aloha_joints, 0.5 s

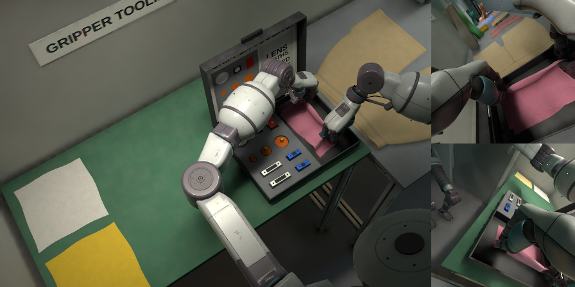R joints 121 49 -79 100 119 -77 -58, 687 -127 50, -1 0 -100, -31 95 0, 0, tips 18 47 153, 26 64 155, 6 62 154. L joints 125 23 -86 75 103 -60 -24, 868 -76 47, 0 0 -100, -30 95 0, 0, tips 21 -65 149, 30 -81 154, 6 -85 153. Torso joints 284. Base. Camera -17 433 1490, 48 -10 -87, -27 -96 -4
[2.190, 0.399, -1.493, 1.306, 1.790, -1.043, -0.422, 0.00, 0.021, -0.065, 0.149, 0.030, -0.081, 0.154, 0.006, -0.085, 0.153, 2.109, 0.850, -1.383, 1.746, 2.080, -1.348, -1.020, 0.00, 0.018, 0.047, 0.153, 0.026, 0.064, 0.155, 0.006, 0.062, 0.154, 0.284, 0.000, 0.000, 0.000]

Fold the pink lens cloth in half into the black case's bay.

[2.189, 0.396, -1.493, 1.304, 1.787, -1.040, -0.421, 0.00, 0.023, -0.077, 0.144, 0.030, -0.068, 0.150, 0.006, -0.085, 0.152, 2.103, 0.866, -1.379, 1.751, 2.081, -1.354, -1.029, 0.00, 0.024, 0.074, 0.143, 0.028, 0.045, 0.147, 0.007, 0.056, 0.151, 0.284, 0.000, 0.000, 0.000]
